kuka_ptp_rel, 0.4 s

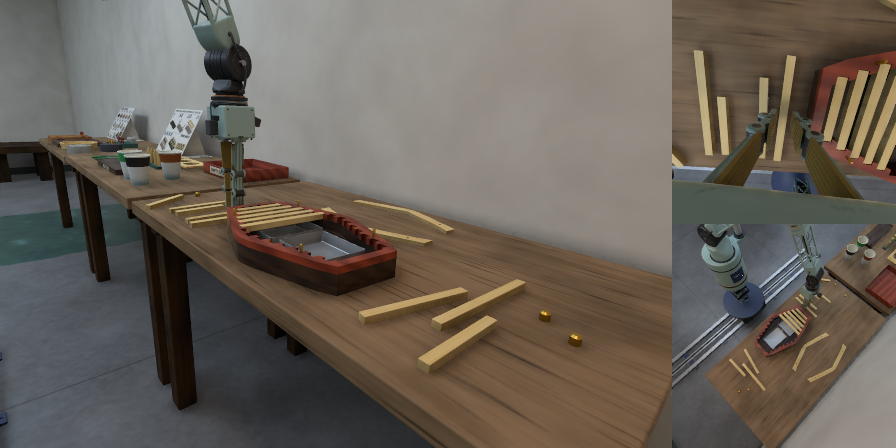R joints -16 46 108 -1 25 21, 745 199 63, 0 -1 -100, -6 -100 1, 28. Torso joints 144. Camera 274 -741 307, 64 71 -29, 75 -66 4

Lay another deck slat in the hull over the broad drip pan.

PTP_REL {A1 -0.02, A2 0.38, A3 0.00, A4 -0.01, A5 -0.35, A6 0.04}
